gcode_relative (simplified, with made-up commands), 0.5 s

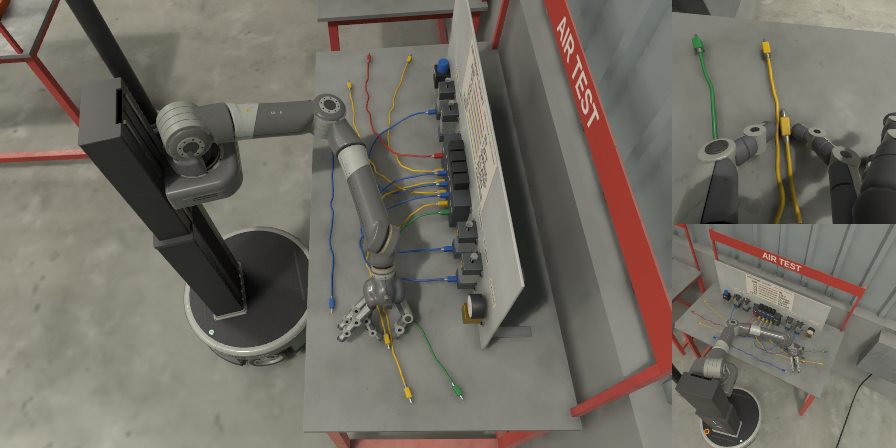R 459 -521 24, -11 -64 -76, -99 17 0, 20, tips 0 -23 176, 30 124 157, 0 20 178, -30 125 157. Base. Camera 342 -923 1368, 3 50 -87, 97 -21 -8

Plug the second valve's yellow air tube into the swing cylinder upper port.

G91 G1 X-0.2 Y-1.2 Z-5.6 A-0.4 B0.3 C0.6 S13.5
M100 (thumb) 0.0 4.7 0.1
M100 (middle) 0.0 -5.3 -0.1
